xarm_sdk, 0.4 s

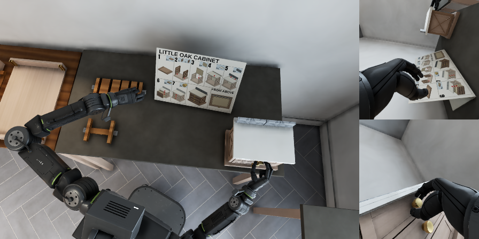R 532 -338 1050, 91 41 0, 36 -79 50, 28, tips 12 19 104, 20 59 105, 5 61 105, -9 34 52, -18 33 47. L 519 270 1121, 71 0 -71, -36 86 -35, 28, tips 13 -19 104, 20 -59 105, 5 -60 106, -8 -34 55, -18 -33 50. Base. Camera 212 -110 2087, 29 16 -94, 50 -87 1
right.set_servo_cartesian([532.5, -337.8, 1050.4, 90.3, -59.8, 114.1])
right.set_gripper_position(299)
right.move_thumb(12.2, 19.0, 104.0)
right.move_index(20.1, 59.3, 104.9)
right.move_middle(5.5, 60.5, 105.0)
right.move_ring(-8.6, 34.2, 51.8)
right.move_little(-18.5, 32.9, 47.2)
left.set_servo_cartesian([519.3, 269.6, 1120.6, -153.5, 37.6, -140.4])
left.set_gripper_position(295)
left.move_thumb(12.6, -19.0, 104.4)
left.move_index(19.7, -59.2, 105.1)
left.move_middle(5.1, -59.8, 105.6)
left.move_ring(-8.4, -34.2, 55.2)
left.move_little(-18.2, -32.7, 49.9)
base.move(0.0, 0.0, 0.0)

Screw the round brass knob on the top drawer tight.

right.set_servo_cartesian([527.8, -336.7, 1057.5, 95.6, -60.0, 114.1])
right.set_gripper_position(302)
right.move_thumb(12.4, 18.9, 104.0)
right.move_index(20.1, 59.3, 104.8)
right.move_middle(5.7, 60.2, 105.5)
right.move_ring(-8.6, 34.2, 53.8)
right.move_little(-17.4, 33.2, 49.2)
left.set_servo_cartesian([519.4, 269.8, 1120.5, -153.5, 37.6, -140.4])
left.move_thumb(12.7, -18.3, 104.4)
left.move_middle(5.1, -60.6, 105.6)
left.move_ring(-8.5, -34.8, 55.0)
left.move_little(-17.5, -32.8, 49.2)
